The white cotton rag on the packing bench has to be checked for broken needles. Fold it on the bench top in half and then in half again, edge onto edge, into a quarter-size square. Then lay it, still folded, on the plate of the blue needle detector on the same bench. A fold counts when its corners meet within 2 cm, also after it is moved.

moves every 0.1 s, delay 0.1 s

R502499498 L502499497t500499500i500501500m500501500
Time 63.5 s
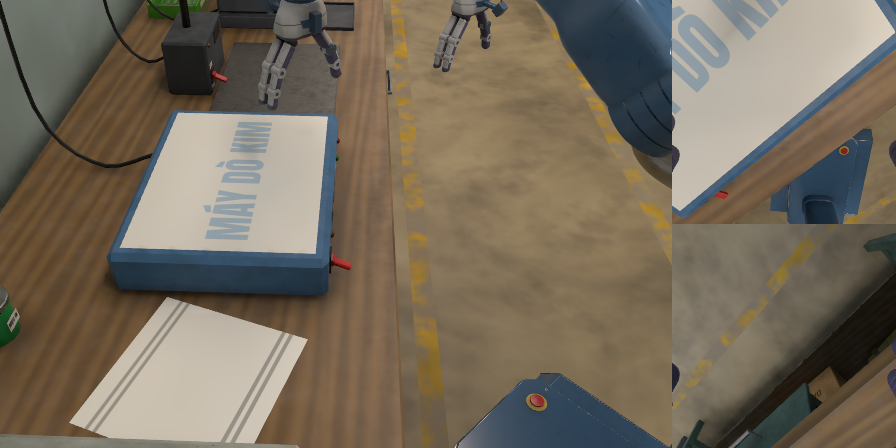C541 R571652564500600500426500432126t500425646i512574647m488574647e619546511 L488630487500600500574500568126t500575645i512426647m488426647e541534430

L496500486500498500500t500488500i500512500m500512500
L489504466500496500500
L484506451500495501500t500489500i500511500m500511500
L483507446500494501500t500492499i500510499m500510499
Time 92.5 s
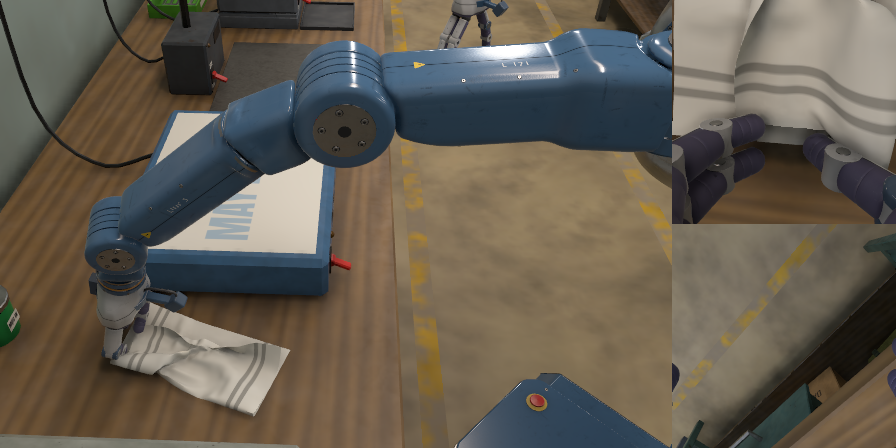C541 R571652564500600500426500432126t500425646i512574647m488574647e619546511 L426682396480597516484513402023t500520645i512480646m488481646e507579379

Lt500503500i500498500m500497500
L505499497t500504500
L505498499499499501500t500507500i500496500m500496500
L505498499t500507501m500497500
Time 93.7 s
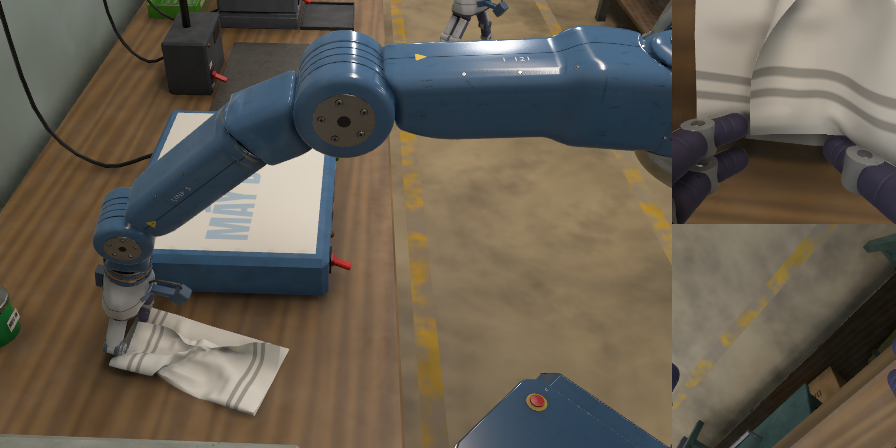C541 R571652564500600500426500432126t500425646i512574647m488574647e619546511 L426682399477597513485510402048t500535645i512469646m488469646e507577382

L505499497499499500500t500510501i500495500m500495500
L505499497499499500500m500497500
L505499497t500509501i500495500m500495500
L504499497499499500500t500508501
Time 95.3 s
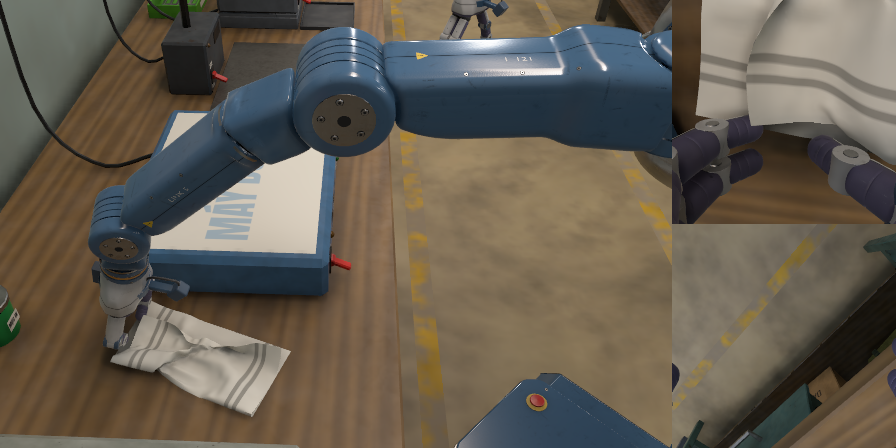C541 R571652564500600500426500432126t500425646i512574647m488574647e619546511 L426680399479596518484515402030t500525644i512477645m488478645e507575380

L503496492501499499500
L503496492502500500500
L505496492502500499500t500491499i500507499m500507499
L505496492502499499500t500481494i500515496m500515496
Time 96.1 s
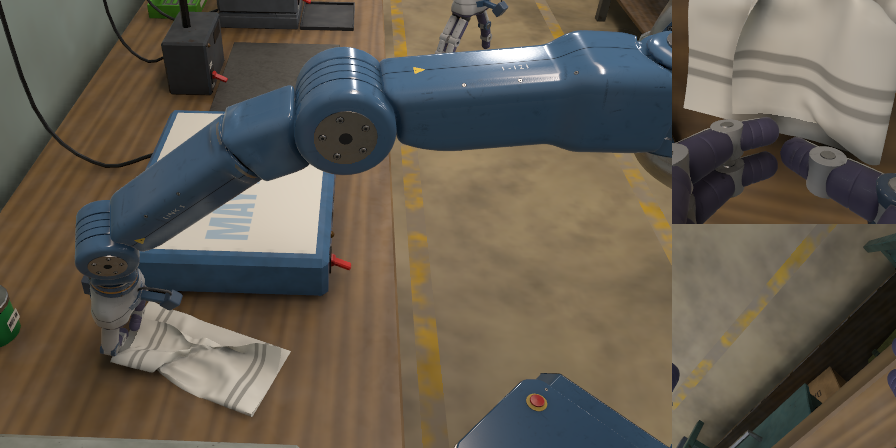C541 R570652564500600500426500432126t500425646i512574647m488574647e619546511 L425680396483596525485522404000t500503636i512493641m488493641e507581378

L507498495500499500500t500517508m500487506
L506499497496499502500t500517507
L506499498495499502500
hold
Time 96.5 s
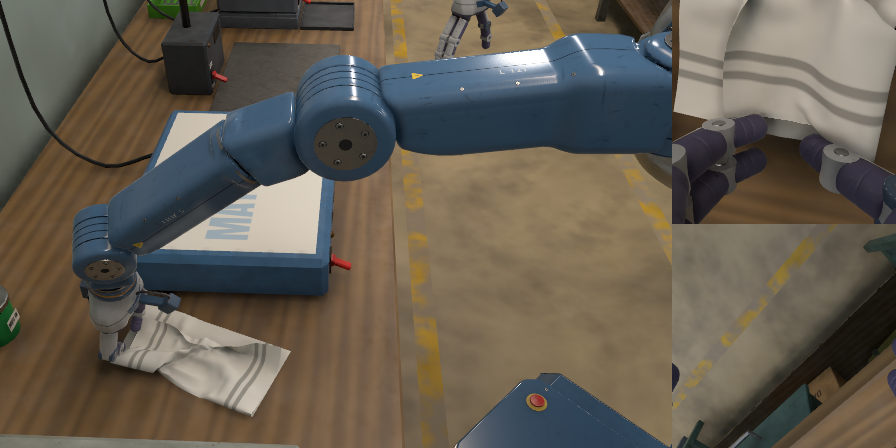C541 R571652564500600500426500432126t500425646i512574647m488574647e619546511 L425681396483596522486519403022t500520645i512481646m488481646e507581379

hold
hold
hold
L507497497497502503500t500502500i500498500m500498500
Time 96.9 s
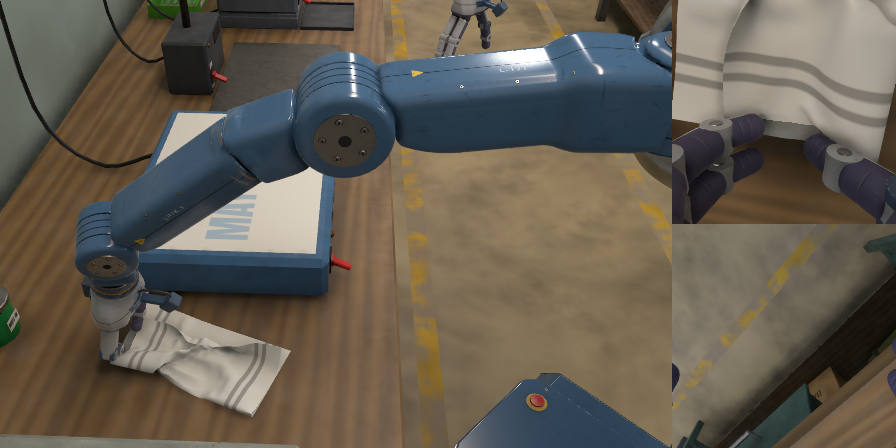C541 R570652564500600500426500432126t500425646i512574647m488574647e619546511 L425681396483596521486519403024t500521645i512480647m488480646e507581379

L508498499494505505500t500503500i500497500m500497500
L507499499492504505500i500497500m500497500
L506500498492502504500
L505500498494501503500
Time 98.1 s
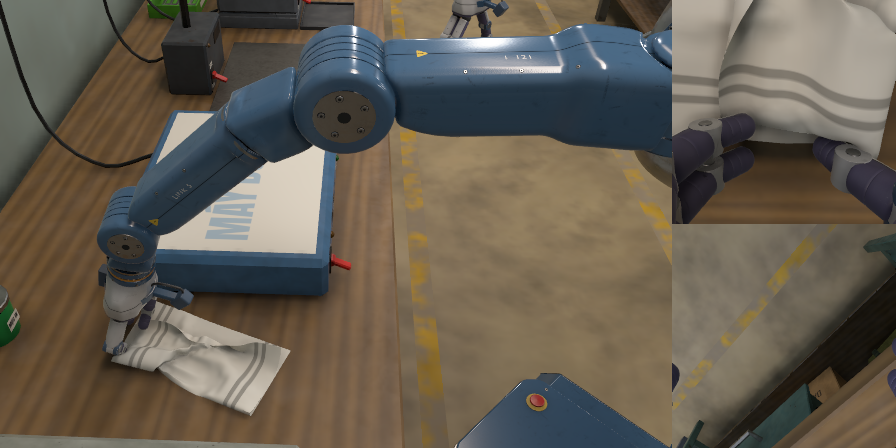C541 R571652564500600500426500432126t500425646i512574647m488574647e619546511 L426682398476597509480505402038t500528646i512474646m488473647e507576381

L504499498
L504499497500499501500t500506500i500494500
hold
L504499495499499500500t500498500i500501500m500503500
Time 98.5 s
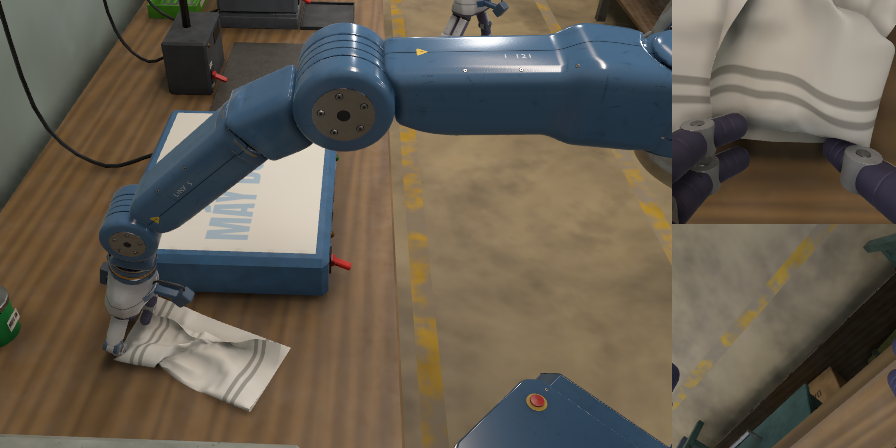C541 R571652564500600500426500432126t500425646i512574647m488574647e619546511 L426683398475596510480505402047t500533645i512468646m488471647e507575382

Lt500491498i500508499m500507498
Lt500483496i500515498m500512497
Lt500480494i500518496m500514496
Lt500488497i500512498m500509498
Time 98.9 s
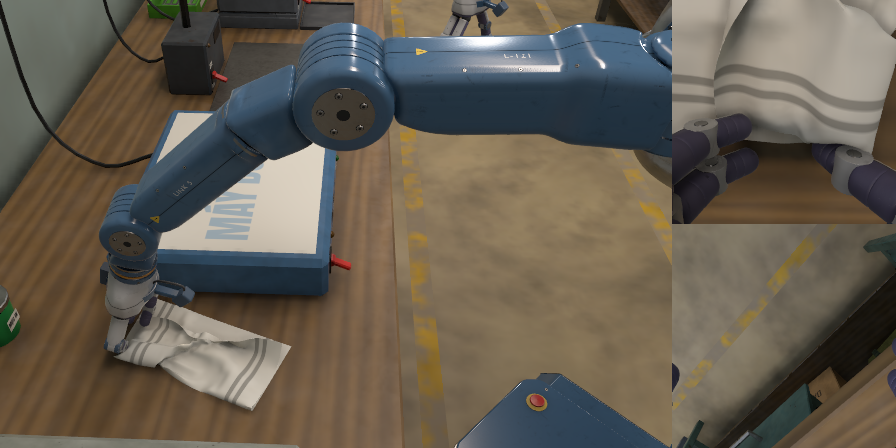C541 R571652564500600500426500432126t500425646i512574647m488574647e619546511 L426683398476597509480504402022t500519642i512479645m488481644e507576382

Lt500496500m500505500
Lt500502503i500501502m500501502
Lt500504503i500499502m500499502
hold
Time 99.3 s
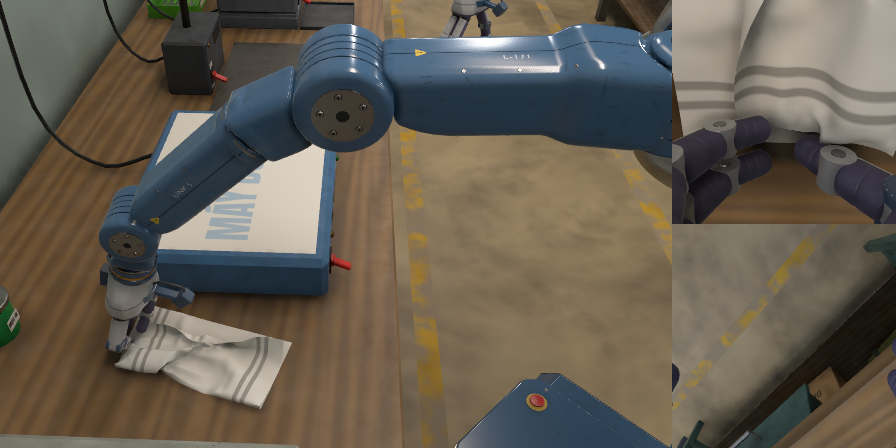C541 R571652564500600500426500432126t500425646i512574647m488574647e619546511 L426683398476597509480504402014t500516642i512484644m488485645e507576382

hold
Lt500502501i500498502m500499501
hold
L504498496501499500500t500503501i500496502m500497501
L504498497502499499500t500509501i500490502m500491501
L504498498502498499500t500515501i500483502m500484501
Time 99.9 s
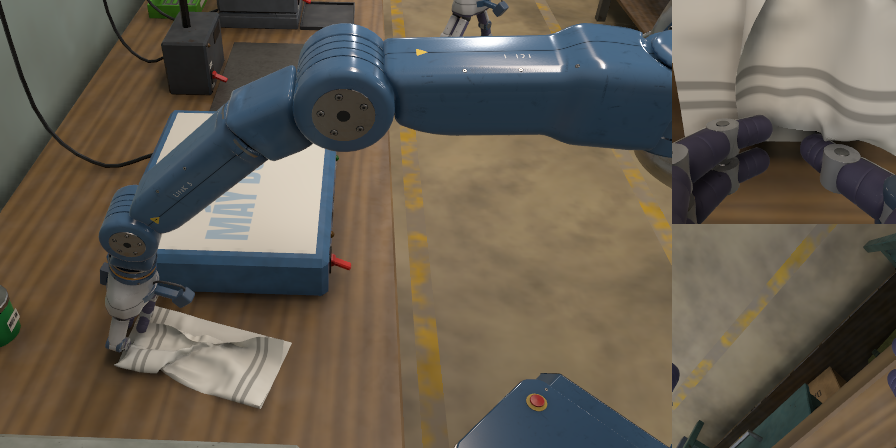C541 R571652564500600500426500432126t500425646i512574647m488574647e619546511 L426683398476597510480506402019t500519644i512485645m488483646e507576382

L504498498500498500500t500516501i500482501m500483500
L505498498t500515501i500484501m500488500
L505499498499498500500t500513501i500492500
L504499498499498501500t500511501i500497500
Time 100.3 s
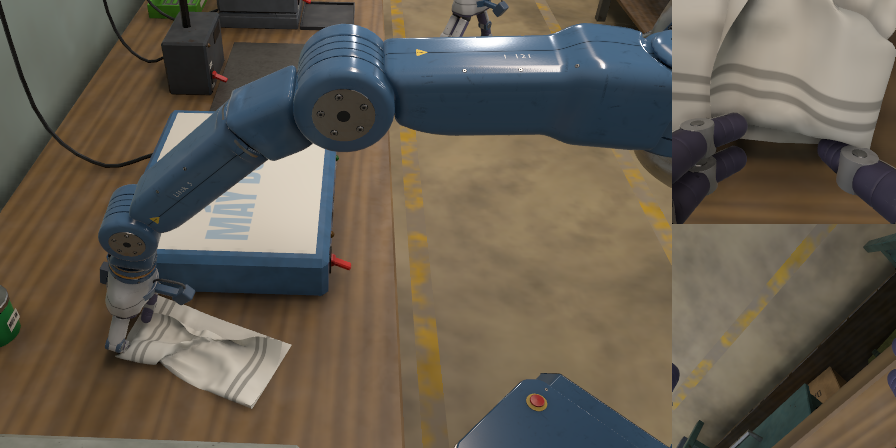C541 R571652564500600500426500432126t500425646i512574647m488574647e619546511 L427683399477597511482506402049t500532645i512466647m488466647e507576382

L504499498t500509501
L504499498499499500500t500508501i500501500
L504499498499499500500
L504499498t500499501i500502500m500502500
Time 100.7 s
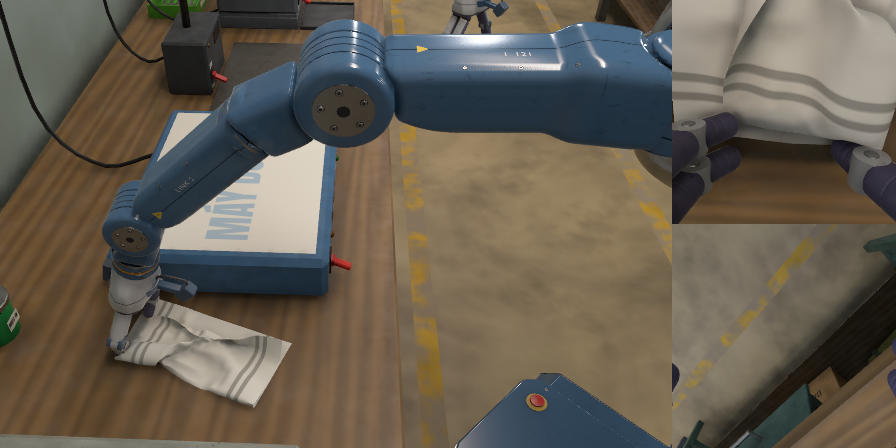C541 R571652564500600500426500432126t500425646i512574647m488574647e619546511 L427683401476597509483505402057t500539645i512465647m488465647e507575383

L504499498500498500500t500491499i500505499m500506499
L504499498t500484497i500509498m500510498
L504499499t500481497i500511498m500512498
L504498499499499501500t500489498i500508499m500508499
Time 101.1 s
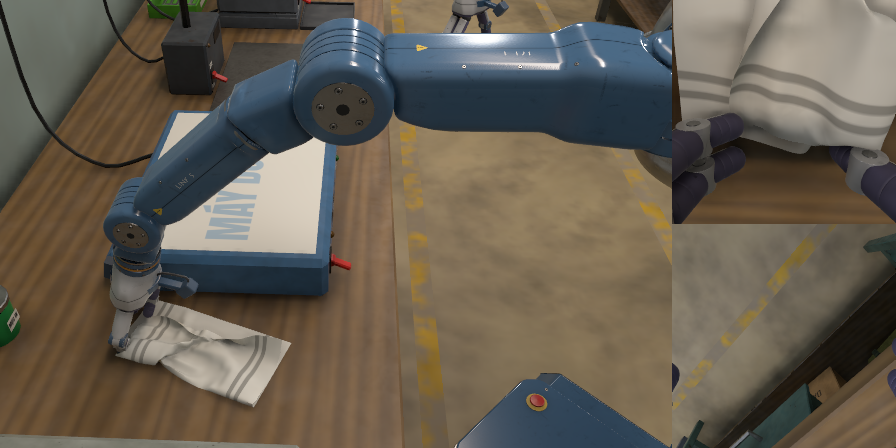C541 R571652564500600500426500432126t500425646i512574647m488574647e619546511 L427683401476597508484505401047t500534645i512469646m488470646e507575384

L504498497499499501500t500496500
L504496495t500501501i500502501m500501501
L504493495t500507502i500496501m500494501
L503488496t500513502i500489501m500488501
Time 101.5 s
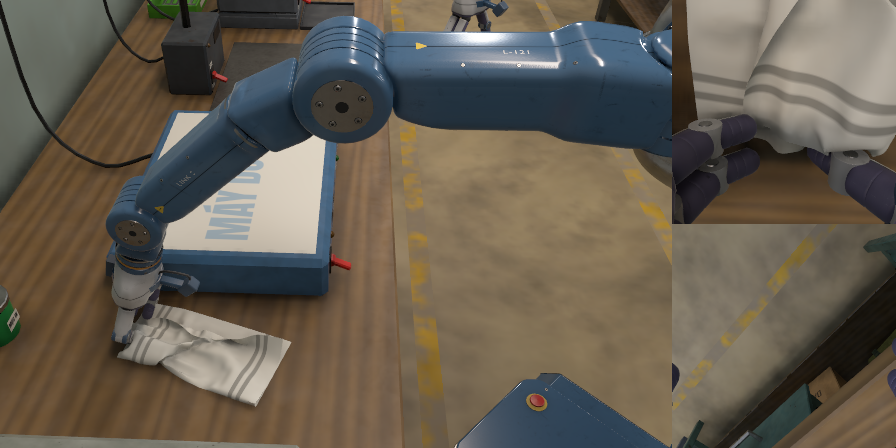C541 R571652564500600500426500432126t500425646i512574647m488574647e619546511 L427683402475597508485504401029t500523643i512476645m488478645e507575384

L503482496t500513502i500488501m500486501
L503476496m500490501
L505473495
L508472493t500502500
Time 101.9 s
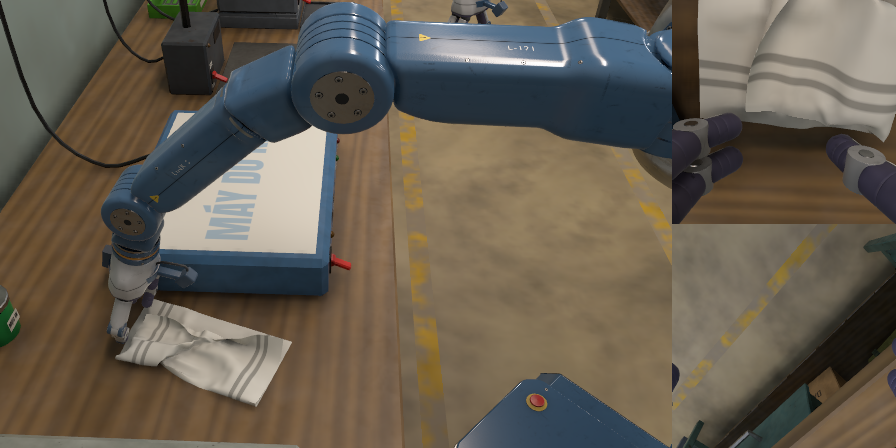C541 R570652564500600500426500432126t500425646i512574647m488574647e619546511 L427676403475596508484504401055t500537646i512465646m488464647e507567381

L514474490
L515480491
L511488493
hold
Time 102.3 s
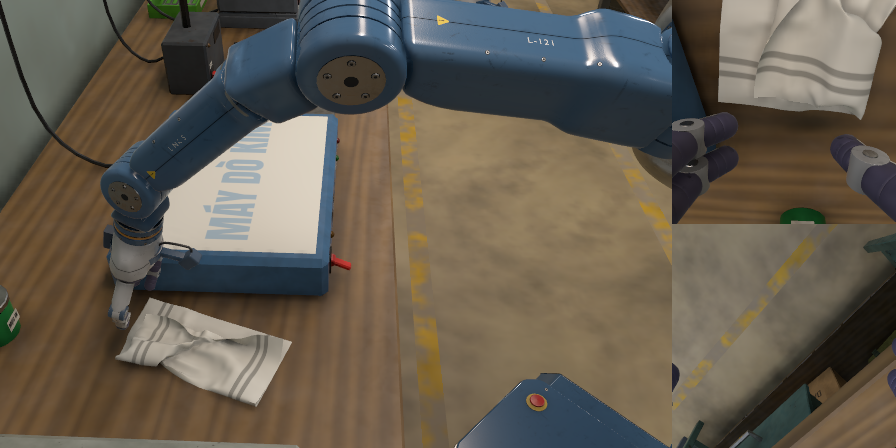C541 R570652564500600500426500432126t500425646i512574647m488574647e619546511 L430668401475596509485505401057t500538646i512464646m488464647e508560374

hold
hold
hold
L503500493500501499500t500494500i500506500m500506500
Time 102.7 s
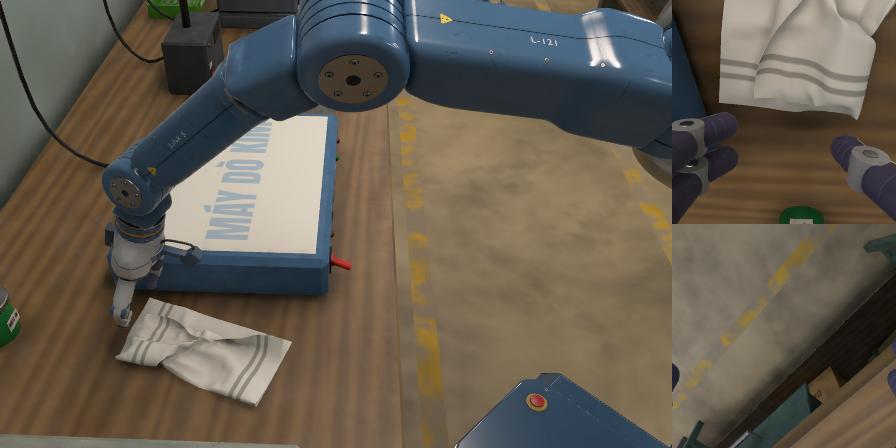C541 R570652564500600500426500432126t500425646i512574647m488574647e619546511 L430668401475596508485504401057t500538646i512464646m488464647e509560374

L501503492501502499500t500488500i500512500m500512500
L500505493502502499500t500488500m500512500
L499506493502502499500t500488500i500512500m500513500
L500505493501502499500t500496499i500502500m500503499
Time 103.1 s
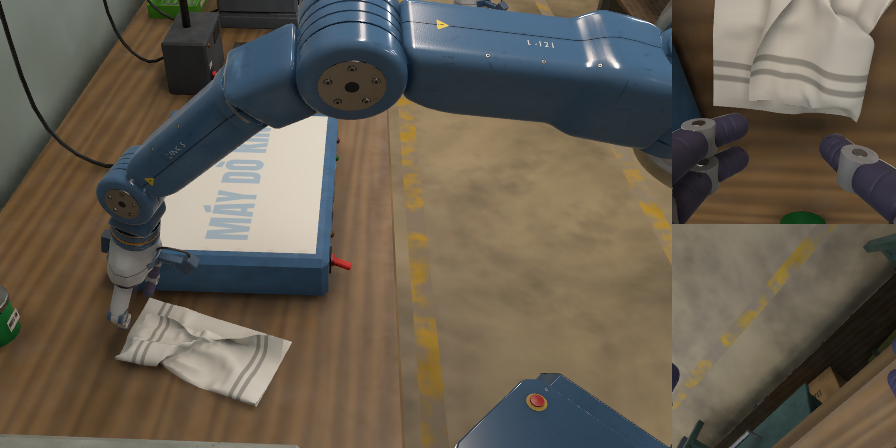C541 R570652564500600500426500432126t500425646i512574647m488574647e619546511 L429670400477597511482507402037t500527646i512474646m488474647e508564375

L500505493501502499500t500488496i500509498m500509497
L500505492502502499500t500497499i500502500m500503499
L500505492502502499500t500489497i500509498m500510498
L501506493t500502502i500501501m500500501
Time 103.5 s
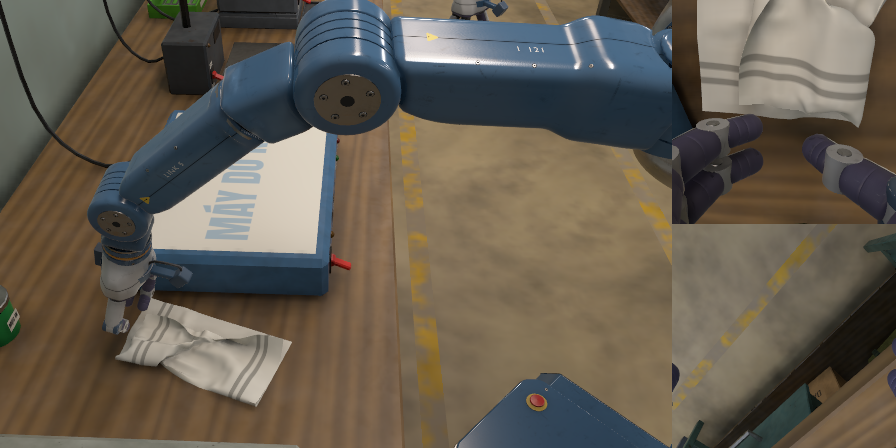C541 R571652564500600500426500432126t500425646i512574647m488574647e619546511 L427674399479597514479510403021t500519643i512480646m488481645e507568377

L501507495501501500500t500494499i500505499m500504499
L503507495t500504502i500498501m500497501
L504507496m500497501
L504507496
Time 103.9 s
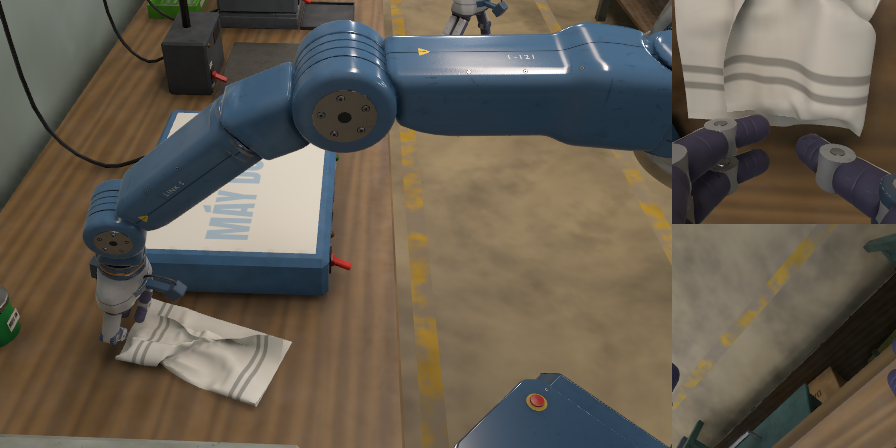C541 R570652564500600500426500432126t500425646i512574647m488574647e619546511 L426679398481597517477512404016t500517644i512483646m488483645e507575379

L504505496
L505503496
L505502496
hold
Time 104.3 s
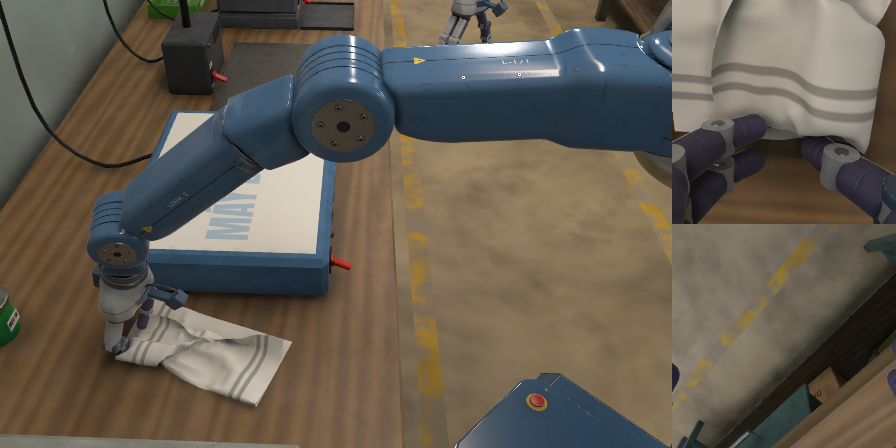C541 R570652564500600500426500432126t500425646i512574647m488574647e619546511 L426682398480597517477512404021t500519645i512481646m488481646e507578380

Lt500504500i500498500m500498500
L504498497499498500500t500504501
L504498498499496501500t500507501i500496500m500496500
L504497499498495502500t500507501
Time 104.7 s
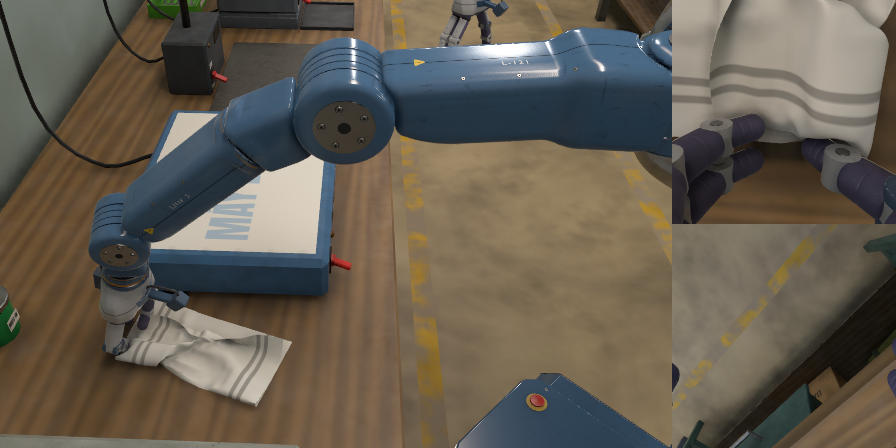C541 R571652564500600500426500432126t500425646i512574647m488574647e619546511 L426682398480597516477512403023t500520644i512480646m488480646e507579381

L504498498498495501500t500509501i500495500m500496500
L504498498499496501500t500508501
L504498498499496501500t500510501i500495500m500496500
L504498497499496501500t500509501
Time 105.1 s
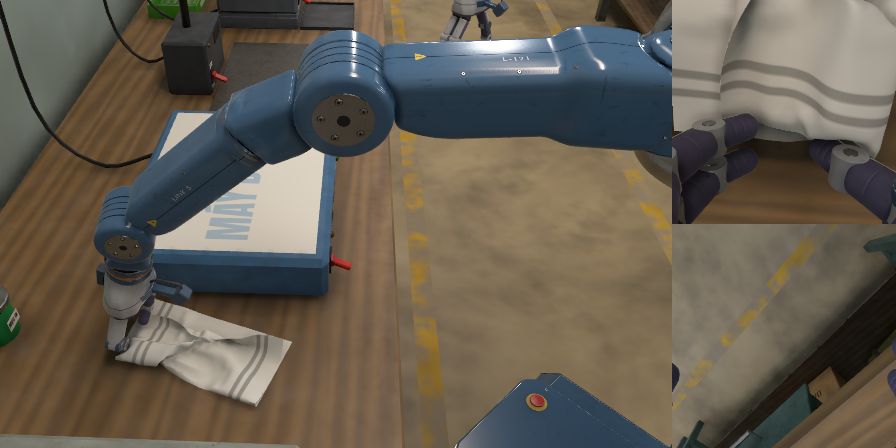C541 R571652564500600500426500432126t500425646i512574647m488574647e619546511 L426682400477597513483509402034t500526645i512475646m488475646e507576382

L504498497498496501500t500511501i500496500m500495500
L504498498
L504498498499497500500t500510500i500496500m500495500
L504498497499497501500t500508500
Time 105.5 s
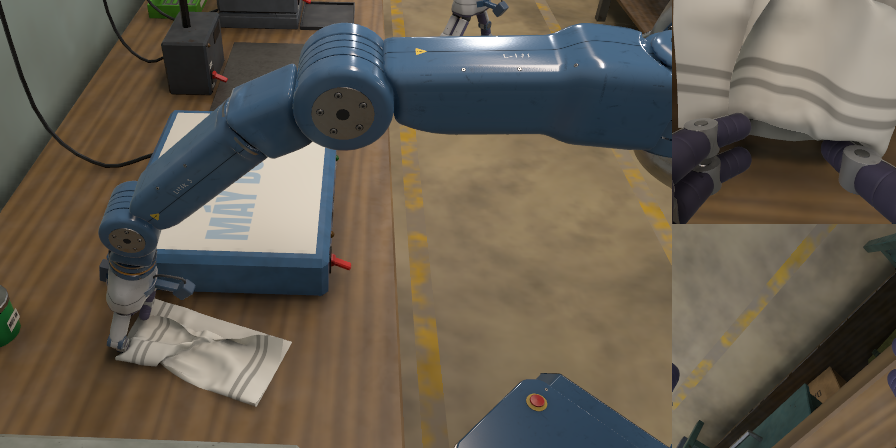C541 R571652564500600500426500432126t500425646i512574647m488574647e619546511 L426682401476597511487508401046t500534645i512471646m488471646e507576383

L504499497499497501500
Lt500503501i500501500m500501500
L504498495t500493499i500506499m500506499
L504497494502499499500t500487498i500509498m500509498
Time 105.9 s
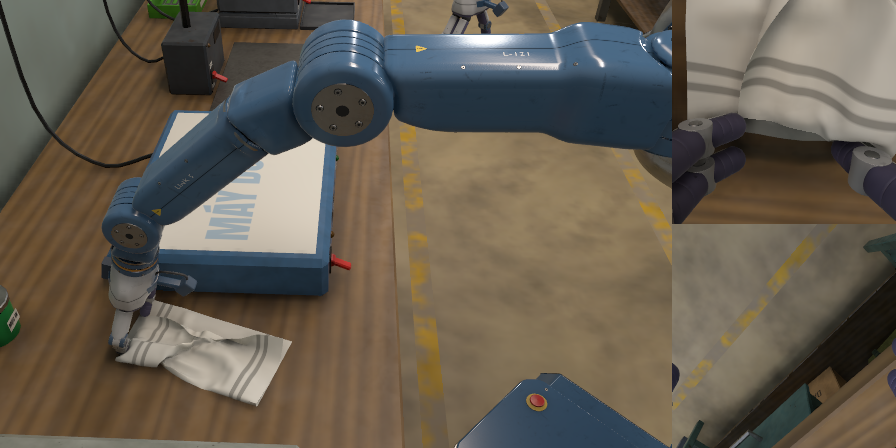C541 R571652564500600500426500432126t500425646i512574647m488574647e619546511 L426682402475596509489507401053t500538645i512469646m488468646e507575384

L504496494504499498500t500485498i500510498m500510498
L503491495501499500500t500492499i500503499m500504499
L504485497497500501500t500503501i500494501m500495501
L505478497t500509502i500489502m500489502
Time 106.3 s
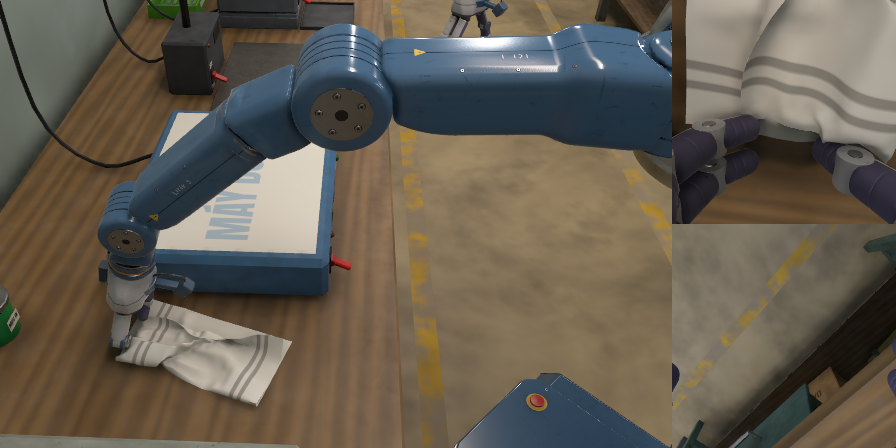C541 R570652564500600500426500432126t500425646i512574647m488574647e619546511 L426681401476596511490509401031t500525643i512478645m488477645e507574383

L506472495498499501500t500509502i500490502
L512468491
L518469488
L515479490
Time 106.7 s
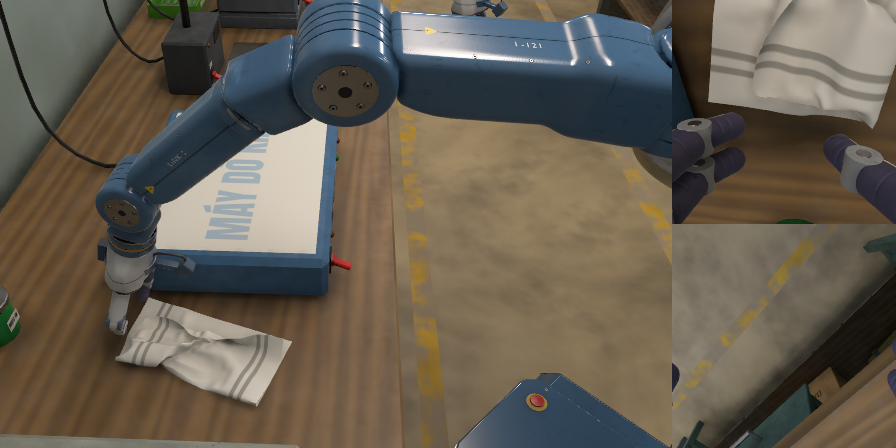C541 R570652564500600500426500432126t500425646i512574647m488574647e619546511 L427672401475596509489507401049t500534645i512468647m488468646e507565378

L509490493i500499500m500499500
hold
hold
hold
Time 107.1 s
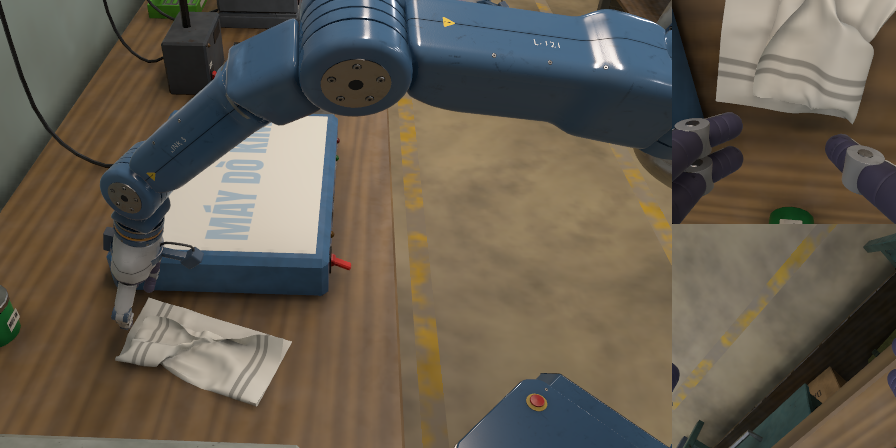C541 R570652564500600500426500432126t500425646i512574647m488574647e619546511 L430668400475596509490507401051t500535646i512467647m488467646e509560373

hold
L505495495
L505495495
hold
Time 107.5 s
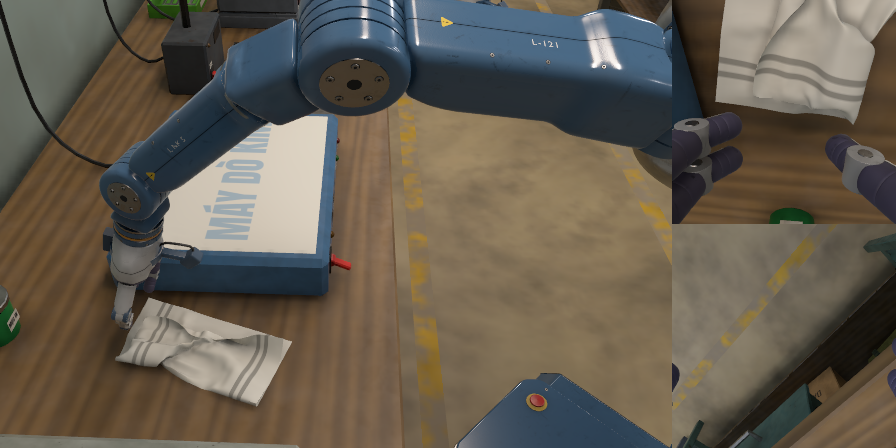C541 R571652564500600500426500432126t500425646i512574647m488574647e619546511 L430668400475596509490507401051t500535646i512466647m488466646e509560373

hold
hold
L509496494500492499500t500506500i500494500m500494500
L514496493501484497500t500518500i500482500m500482500
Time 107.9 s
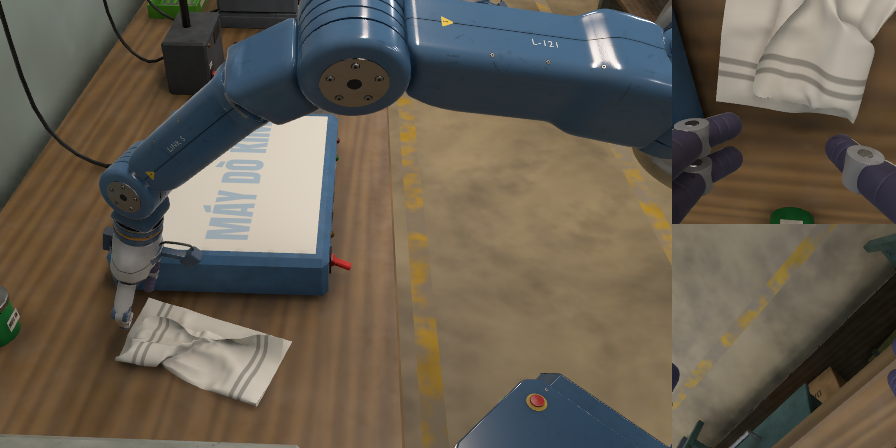C541 R570652564500600500426500432126t500425646i512574647m488574647e619546511 L430668400475596509490507401051t500535646i512466647m488466646e509560372

L515497492502480497500t500523500i500474500m500474500
L514497492501479497500t500520500
L515497492501479497500t500513499
L515496493501480498500
